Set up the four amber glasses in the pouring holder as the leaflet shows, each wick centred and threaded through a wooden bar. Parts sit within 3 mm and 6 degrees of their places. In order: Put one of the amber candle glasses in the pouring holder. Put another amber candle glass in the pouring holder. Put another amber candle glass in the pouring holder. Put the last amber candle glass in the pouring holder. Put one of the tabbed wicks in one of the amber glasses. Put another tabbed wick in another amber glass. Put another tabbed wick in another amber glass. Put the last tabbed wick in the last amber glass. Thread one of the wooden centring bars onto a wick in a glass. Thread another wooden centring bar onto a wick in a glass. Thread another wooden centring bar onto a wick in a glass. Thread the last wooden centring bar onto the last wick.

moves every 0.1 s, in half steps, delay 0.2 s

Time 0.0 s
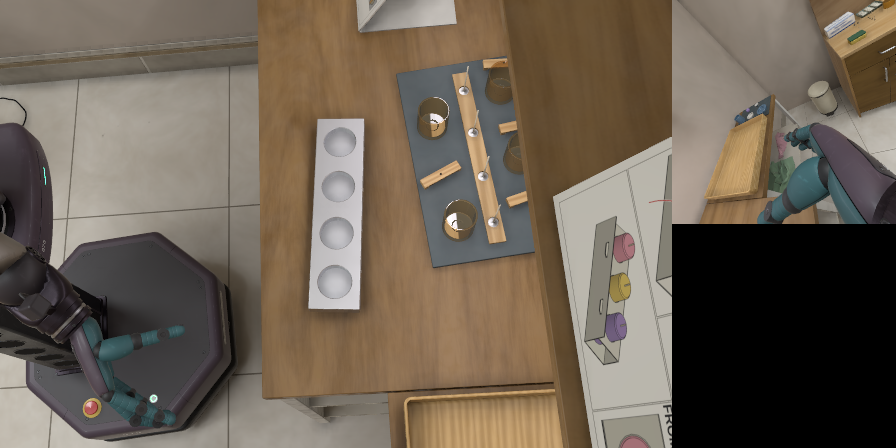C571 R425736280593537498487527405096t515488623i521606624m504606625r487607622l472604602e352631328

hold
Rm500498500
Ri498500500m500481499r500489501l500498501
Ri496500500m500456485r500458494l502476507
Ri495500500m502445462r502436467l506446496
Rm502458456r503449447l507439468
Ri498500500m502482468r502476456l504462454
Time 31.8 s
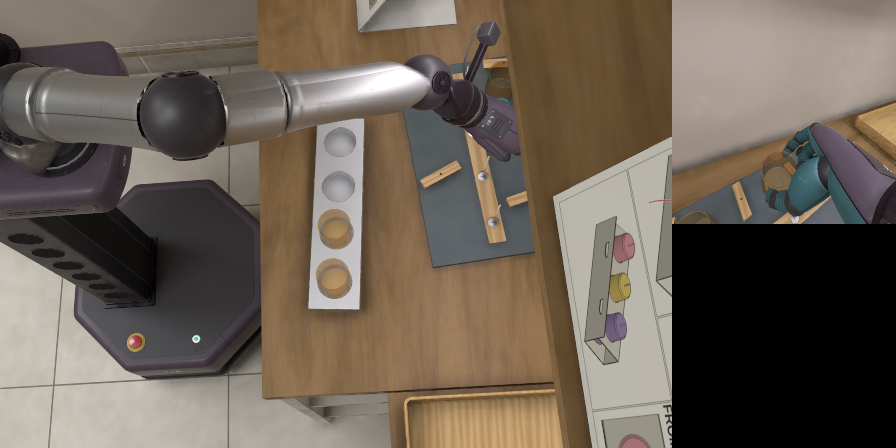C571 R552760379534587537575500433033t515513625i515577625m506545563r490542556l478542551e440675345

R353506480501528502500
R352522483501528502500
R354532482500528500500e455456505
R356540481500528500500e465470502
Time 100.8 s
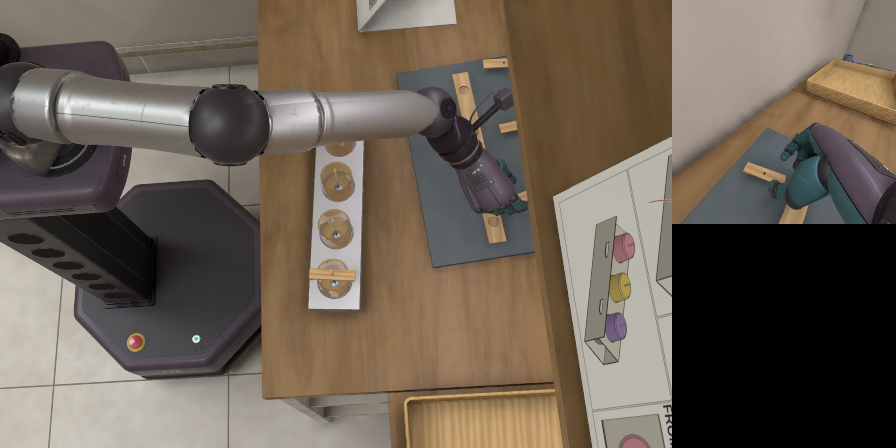C571 R554788361548586516531500405017t515524625i515570625m506543574r490541566l479539559e451694350

R515528503t500506499i500495499m500500499r500500499
R522540507t500501500i500498500m500500501r500499500
R524542508499498498500
R520536508r500500501
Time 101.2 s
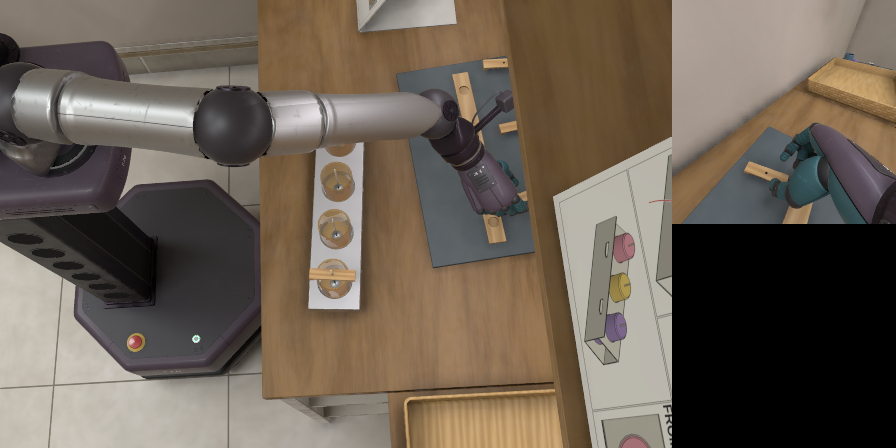C571 R555791361548586516531500405013t515527624i515568625m506543573r490541566l479539559e451696351

R516528505
R509516504
hold
hold
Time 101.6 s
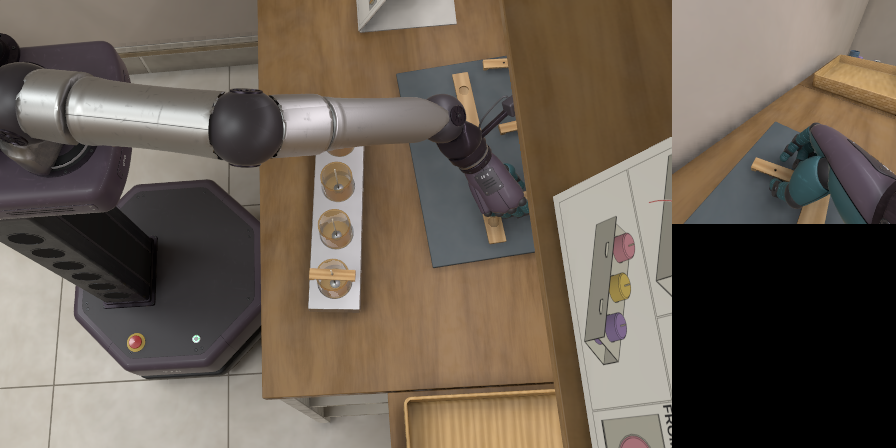C571 R559797362549586516532500405015t515526625i515568625m506543574r490540566l479539559e454704354

hold
Rt500506500i500495500
hold
Rt499506500i500495500
Rt499506500i500494500
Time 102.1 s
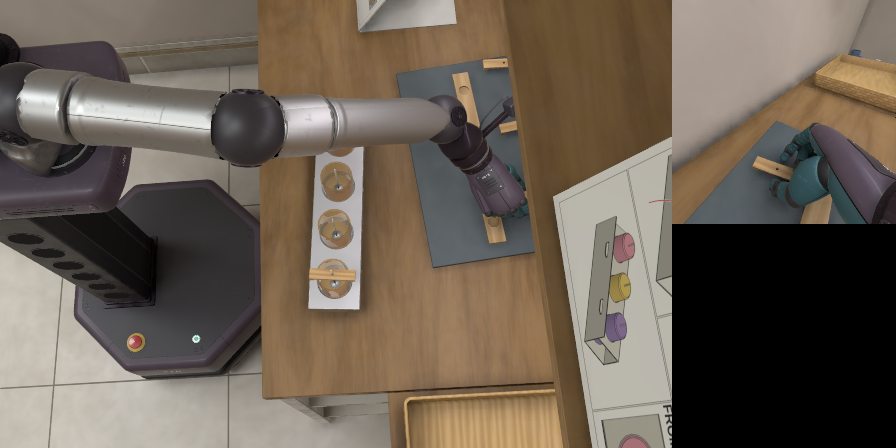C571 R559797362549586516532500405014t516526625i515568626m506543574r490540566l479539559e454704354

Rt499505500i500495500
hold
Rt499505498i501495498m500500499r500500499
Rt500510497i502491497m500500497r500500497l500501498
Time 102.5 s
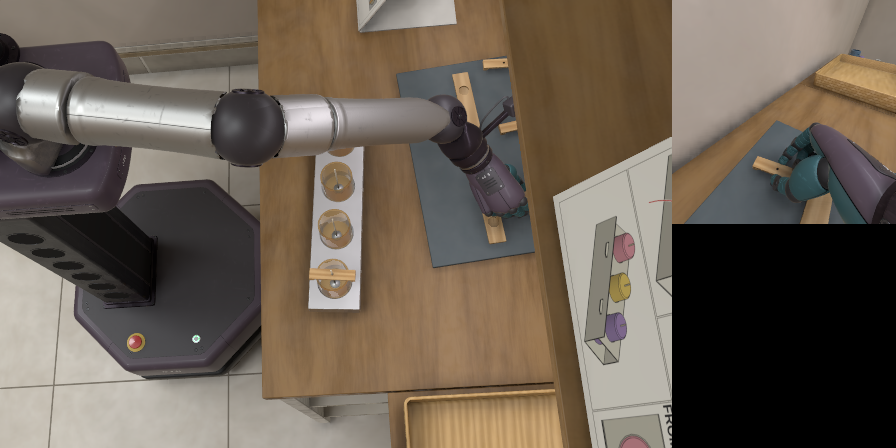C571 R559797362549586516532500405006t516532625i515562626m506543575r490540566l479539559e454704354

Rt500510496l501500497
Rt500511497i501491498m500500497r500500497l501500497
Rt499509498i500492498m500500497r500500497l501501498
Rt499506498i500494498m500500497l500500498
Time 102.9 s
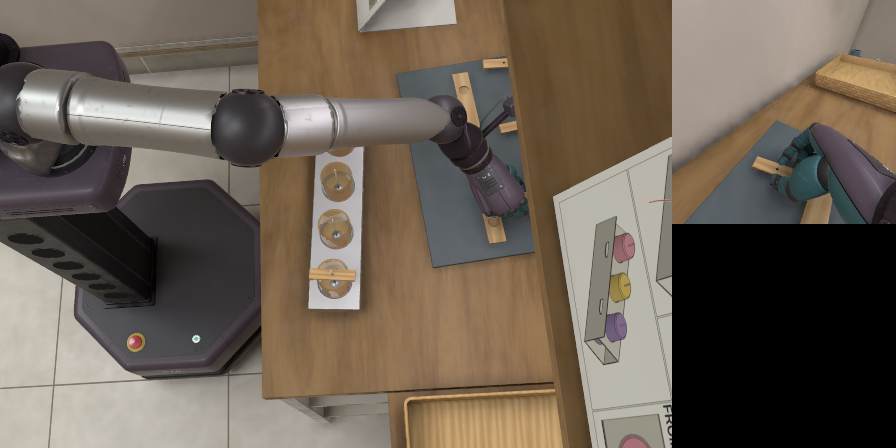C571 R559797362549586516532500405005t516533625i516561626m506543572r490540564l479539557e454704354

Rt500507498i501493498m500500497r500500497l500501498
Rt500506498i501494498m500500497r500501498
Ri501495499l500501499
R496496500m500500499r499501500
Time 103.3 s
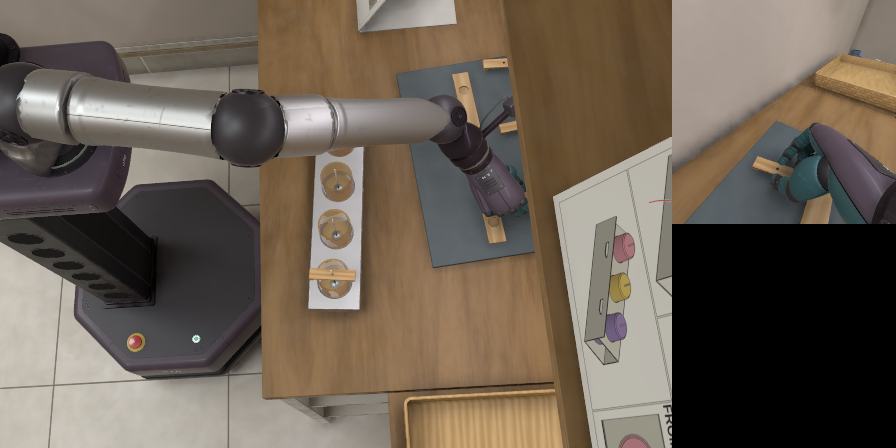C571 R559797362549586516532500405005t516533625i516561626m506544568r491540560l479540554e454704354

R486480498500502500500t499506499l500500501
R470460495
R441442490500506500500
R410438485500508500500
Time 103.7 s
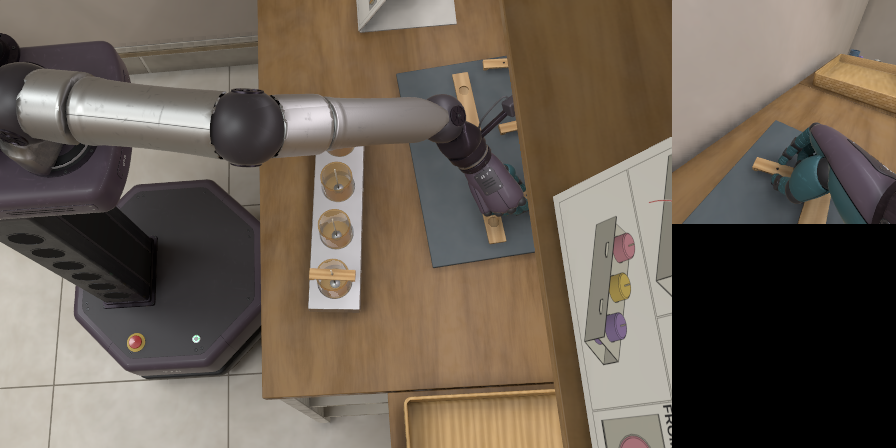C571 R558796362549586516532500405005t515533625i516562626m506544567r490541560l479540554e454704354

R388438483500512500500
R374442481500516500500t501506498i500493498m500500501
R368446479501518502500t502507498i501492498e449406470
R364450479501518502500t502508498m500500499r500501499l500500499
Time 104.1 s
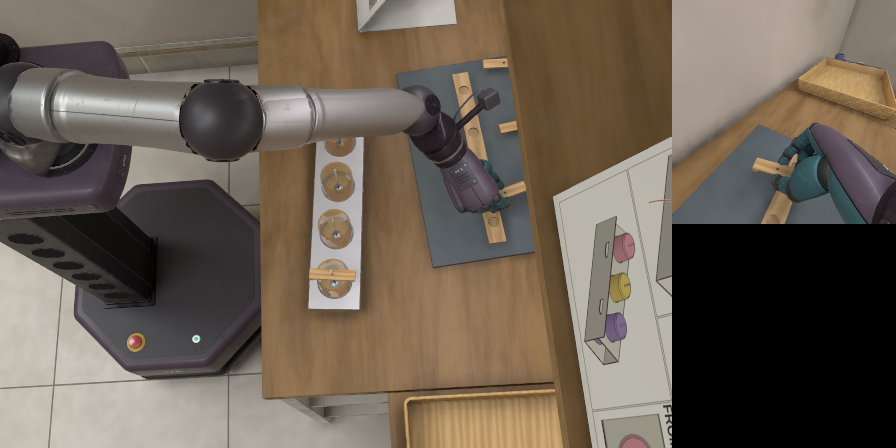C571 R545787360550586514527500404005t515533625i516562626m506544567r490541560l479540555e449690350

R363454478501520502500i501491497m500501498r500501498
R364454479500520500500t500509498i501490497l500501498
R362456480500520500500t500510497m500501498r500501497l501501498
R361458478500520500500m500500497
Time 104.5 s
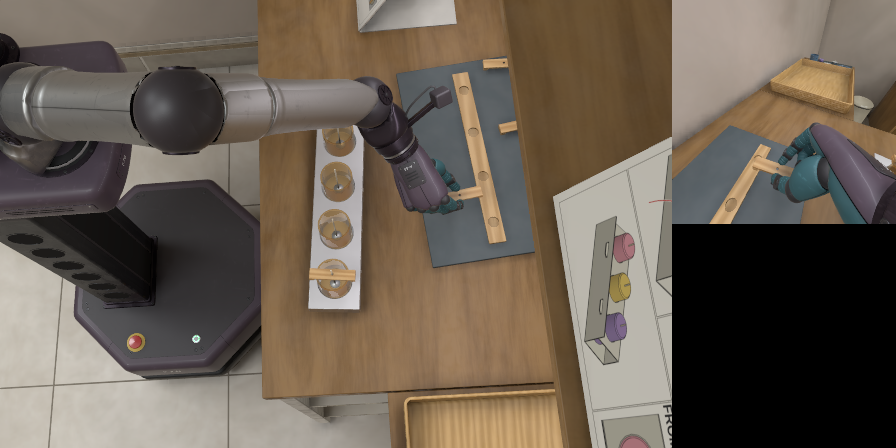C571 R525779357551586509517500402005t516533625i515561626m506544566r490542559l478540554e441675346

R361462478501520502500t501510497r500501498l500501498
R361464478499520503500e437436496
R361466478499518503500e436438497
R361468478498518501500e435442499
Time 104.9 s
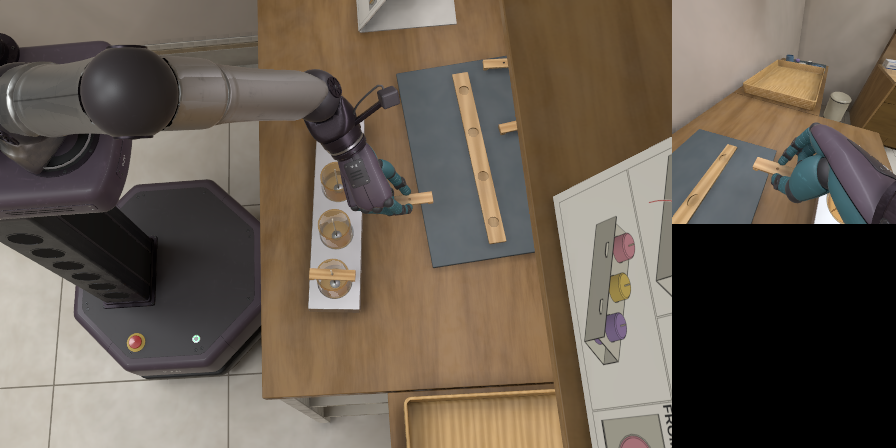C571 R503773354552585504507500400005t516533625i515561626m507545563r490543557l478542551e431663345

R366472478500516500500e437446503
R376478480500514500500
R400490484
R427502488
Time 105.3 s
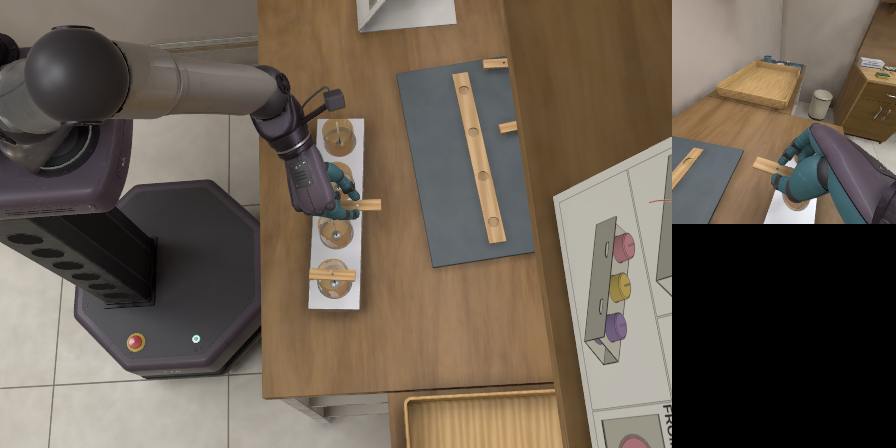C571 R482768350552586499498500400005t516533625i515561626m507544563r490543556l478542551e421653345

R455506491
Rt501507498i501493498
Rt501505499i501494499m500500502r500499501l501499502
Rm500500503r500499502
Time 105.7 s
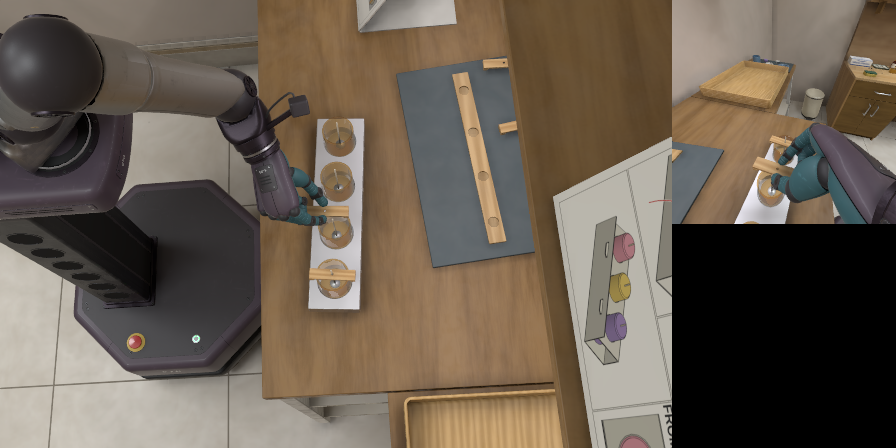C571 R471768348552586497495500400005t516533625i515561626m507544563r490543556l478542551e416649345

Ri501494498m500500504r500499503l501499503
hold
R500500500
R506506499
